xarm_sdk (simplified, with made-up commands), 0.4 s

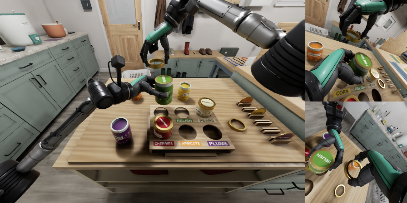R 617 -14 273, 5 -4 -100, -9 99 -5, 66, tips 15 5 125, 24 85 126, 6 86 125, -10 42 56, -22 42 51. L 513 -39 203, 3 -93 -37, -100 -3 0, 65, tips 15 -7 125, 21 -87 125, 4 -88 126, -13 -85 121, -27 -84 109. Base. Head 0 30. Camera 179 0 435, 75 0 -66, 0 -100 0
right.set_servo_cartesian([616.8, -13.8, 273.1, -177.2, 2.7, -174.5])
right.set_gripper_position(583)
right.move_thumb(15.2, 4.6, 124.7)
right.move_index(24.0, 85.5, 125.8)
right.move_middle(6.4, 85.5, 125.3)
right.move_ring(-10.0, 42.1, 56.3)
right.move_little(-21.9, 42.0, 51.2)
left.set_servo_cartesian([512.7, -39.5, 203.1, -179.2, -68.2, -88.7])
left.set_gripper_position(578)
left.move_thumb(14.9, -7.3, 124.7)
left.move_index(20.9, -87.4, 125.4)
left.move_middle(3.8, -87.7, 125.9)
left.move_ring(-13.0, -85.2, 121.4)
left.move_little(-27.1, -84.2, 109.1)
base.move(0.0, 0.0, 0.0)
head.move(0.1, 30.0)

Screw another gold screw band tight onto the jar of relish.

right.set_servo_cartesian([538.8, -42.8, 290.9, -175.2, 1.0, -144.0])
right.set_gripper_position(454)
right.move_thumb(15.9, 19.6, 124.7)
right.move_index(22.7, 79.5, 125.7)
right.move_middle(6.3, 77.2, 124.2)
right.move_ring(-10.5, 41.7, 56.8)
right.move_little(-21.3, 41.1, 51.8)
left.set_servo_cartesian([508.7, -52.5, 203.6, -179.3, -68.2, -90.2])
left.set_gripper_position(448)
left.move_thumb(17.6, -40.3, 119.8)
left.move_index(21.2, -68.7, 124.3)
left.move_middle(3.5, -78.0, 125.2)
left.move_ring(-12.7, -81.1, 121.2)
left.move_little(-27.0, -84.1, 109.1)
base.move(0.0, 0.1, 0.0)
